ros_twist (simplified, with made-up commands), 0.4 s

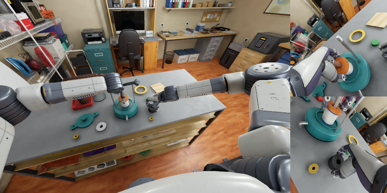R 523 -180 32, 0 0 -100, 88 47 0, 59, tips 15 9 125, 23 84 126, 6 84 126, -10 40 66, -22 39 60. L 585 2 120, 0 0 -100, -100 4 0, 61, tips 15 -7 124, 24 -84 126, 6 -83 125, -10 -43 56, -22 -42 51. Base. Camera 128 -21 566, 68 -18 -71, -26 -97 0

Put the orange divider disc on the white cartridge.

right_twist: {linear: {x: 0.000, y: 0.000, z: 0.000}, angular: {x: 0.00, y: 0.00, z: 0.00}}
right_gripper: {position: 0.048}
right_thumb: {thumb_x: 0.000, thumb_y: 0.012, thumb_z: 0.000}
right_index: {index_x: 0.000, index_y: -0.015, index_z: 0.000}
right_middle: {middle_x: 0.000, middle_y: -0.018, middle_z: 0.000}
right_ring: {ring_x: 0.000, ring_y: 0.000, ring_z: 0.000}
right_little: {little_x: 0.000, little_y: 0.000, little_z: 0.000}
left_twist: {linear: {x: 0.001, y: 0.000, z: 0.060}, angular: {x: 0.00, y: 0.00, z: 0.00}}
left_gripper: {position: 0.077}
left_thumb: {thumb_x: -0.001, thumb_y: 0.025, thumb_z: 0.000}
left_index: {index_x: 0.000, index_y: -0.026, index_z: 0.000}
left_middle: {middle_x: 0.000, middle_y: -0.027, middle_z: 0.001}
left_ring: {ring_x: 0.001, ring_y: 0.002, ring_z: 0.010}
left_little: {little_x: 0.002, little_y: 0.005, little_z: 0.009}
cmd_vel: {linear: {x: 0.000, y: 0.000}, angular: {z: 0.000}}
